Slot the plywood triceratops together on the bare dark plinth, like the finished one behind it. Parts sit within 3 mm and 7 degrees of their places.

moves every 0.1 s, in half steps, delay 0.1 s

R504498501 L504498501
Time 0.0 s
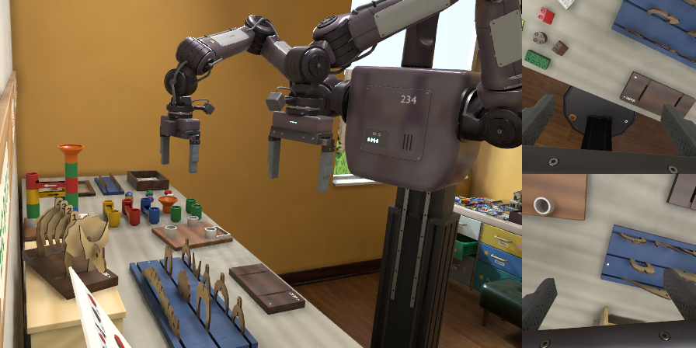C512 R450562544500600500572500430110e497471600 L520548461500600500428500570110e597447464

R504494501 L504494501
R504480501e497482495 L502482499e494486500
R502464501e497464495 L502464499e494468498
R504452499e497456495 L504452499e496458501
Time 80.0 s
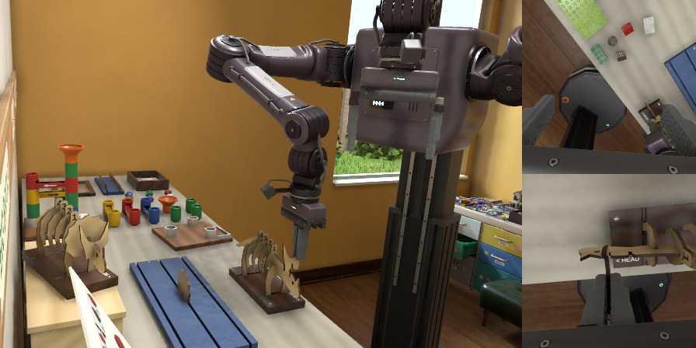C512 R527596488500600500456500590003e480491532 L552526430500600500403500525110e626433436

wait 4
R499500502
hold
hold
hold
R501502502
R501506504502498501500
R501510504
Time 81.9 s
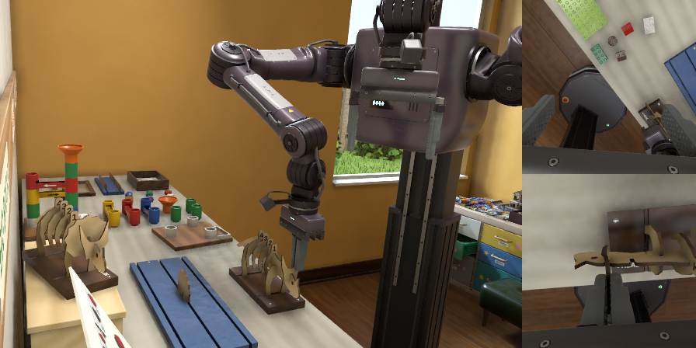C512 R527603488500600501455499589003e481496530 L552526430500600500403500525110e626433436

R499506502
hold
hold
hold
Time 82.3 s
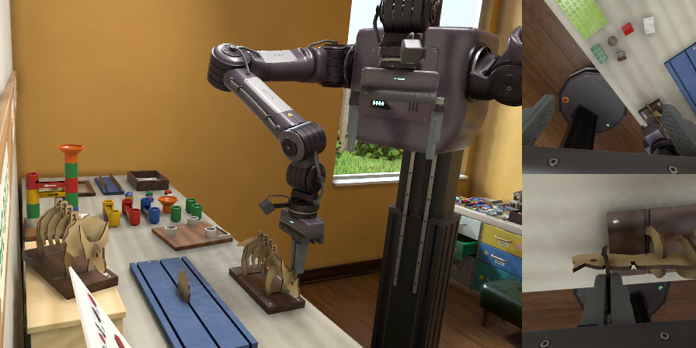C512 R527604488500600501455499589003e481496531 L552526430500600500403500525110e626433436

hold
hold
hold
hold
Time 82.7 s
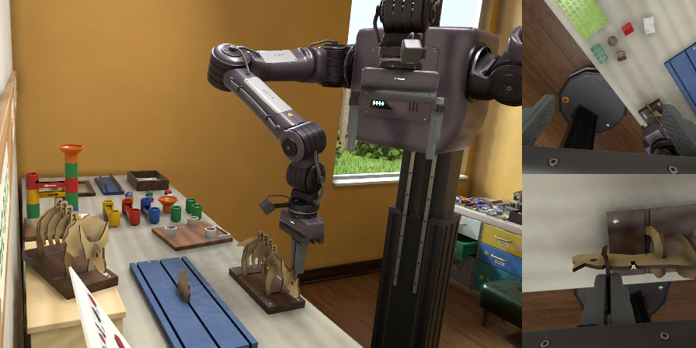C512 R527604488500600501455499589003e481496531 L552526430500600500403500525110e626433436

hold
hold
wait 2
R502500501500500500512
hold
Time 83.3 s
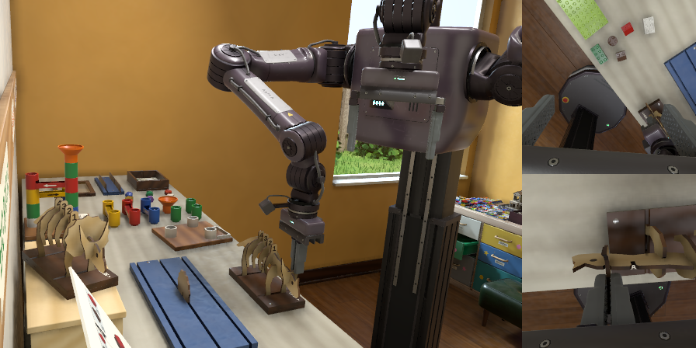C512 R527605488500600501455499589003e481496530 L552526430500600500403500525110e626433436

R501498502
hold
hold
hold
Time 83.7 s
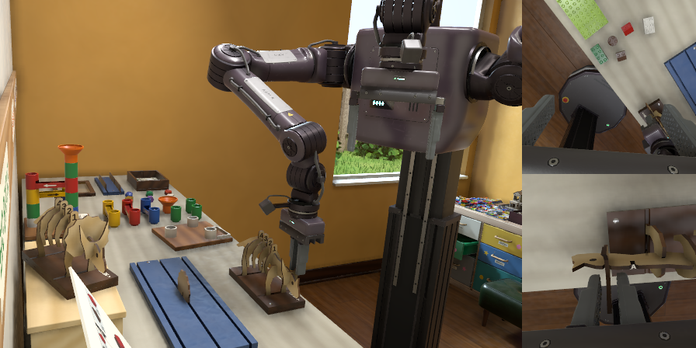C512 R527604488500600501455499589015e481496530 L552526430500600500403500525110e626433436

hold
R502492501
R502478501e498482499
R499466502
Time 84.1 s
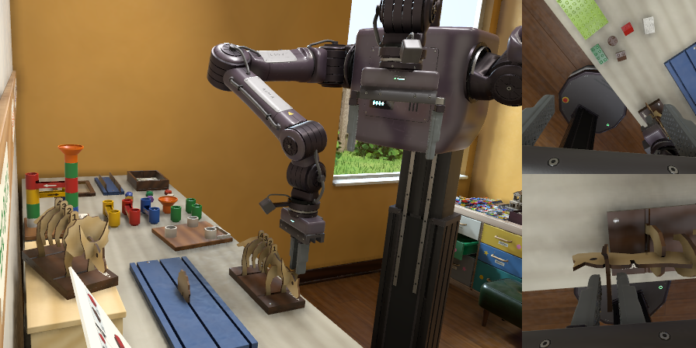C512 R527602488500600501455499589015e481494530 L552526430500600500403500525110e626433436

R499456502
R499454502500504500500
R499456504500510500500
R491462502500520500500
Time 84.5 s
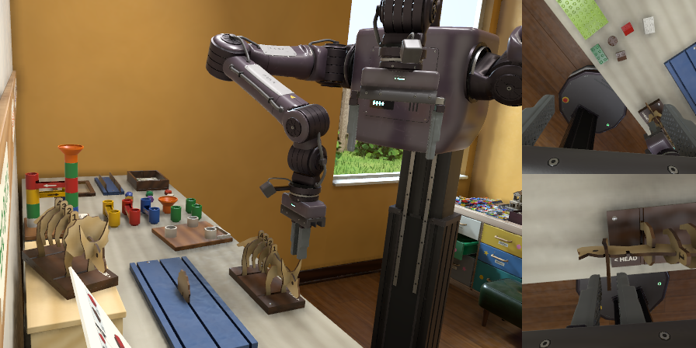C512 R527593488500600500458500591015e480489533 L552526430500600500403500525110e626433436

R482470503500530500500
R468478502500536500500
R455484504500538500500
R445490503500538500500
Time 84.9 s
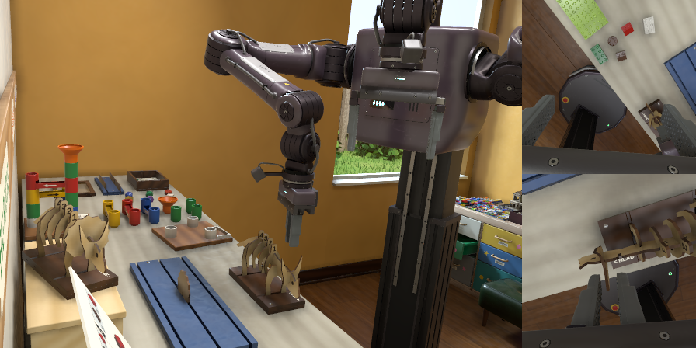C512 R520588488500600500483500598015e477487539 L552526430500600500403500525110e626433436

R439496502499538502500e488494536
R435502503499538502500e491498533
R435504503500538500500e491500533
R435508503500538500500
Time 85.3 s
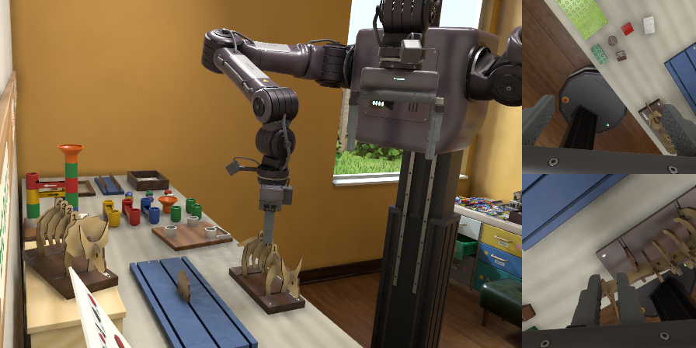C512 R506588489500600500512500599015e475487547 L552526430500600500403500525110e626433436

R435512503500538500500
R434516505500538500500
R435516503499538502500
R437520503499538502500
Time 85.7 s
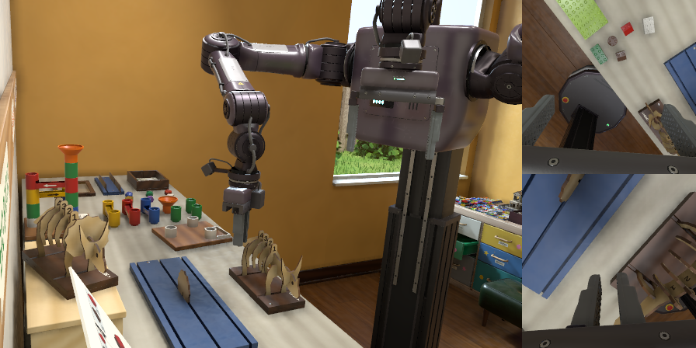C512 R493591489500600500537500593015e474488552 L552526430500600500403500525110e626432436

R437522503500538500500
R435524503500538500500
R435524503499538502500
R439528502499536502500
